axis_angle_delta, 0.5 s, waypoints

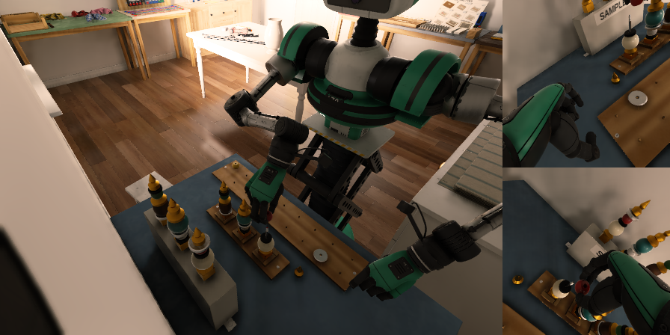R 486 96 178, -1 0 -100, 99 16 -1, 22, tips 15 28 124, 23 65 125, 7 64 125, -10 42 56, -22 42 51. L 383 343 75, -4 -27 -96, -97 26 -3, 32, tips 16 -15 108, 16 -79 109, 7 -44 74, -10 -41 66, -21 -40 59. Base. Camera 797 381 702, -50 -56 -66, -75 66 1

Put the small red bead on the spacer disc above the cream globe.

right position: 1.6 -1.2 -0.7; rotation: 0.06 -0.05 -1.00 1.9; gripper: 0.7; thumb: 0.1 1.5 -0.4; index: -0.1 -0.5 -0.2; middle: 0.0 -0.7 -0.3; ring: 0.0 0.0 0.0; little: 0.1 0.0 0.0
left position: 0.0 0.0 0.0; gripper: 3.2; thumb: 0.0 0.0 0.0; index: 0.0 0.0 0.0; middle: 0.0 0.0 0.0; ring: 0.0 0.0 0.0; little: 0.0 0.0 0.0
base: 0.0 0.0 0.0
